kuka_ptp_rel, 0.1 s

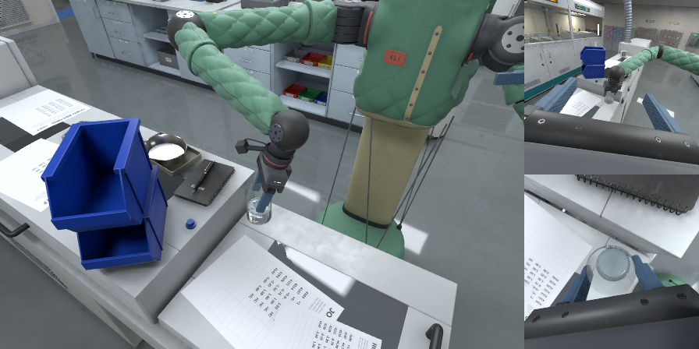R joints 95 44 -102 114 -108 91 121, 742 -192 90, 22 -26 -94, -76 -65 0, 65. L joints 32 41 5 135 -82 66 -15, 588 219 419, 38 -92 -11, -92 -37 -13, 110. Torso joints 764. Camera 1183 103 648, -62 -40 -67, -52 85 -2

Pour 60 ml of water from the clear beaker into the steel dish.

R: PTP_REL {A1 0.70, A2 0.04, A3 0.72, A4 0.00, A5 0.94, A6 0.82, A7 -0.38}
R: GRIP(54.7)
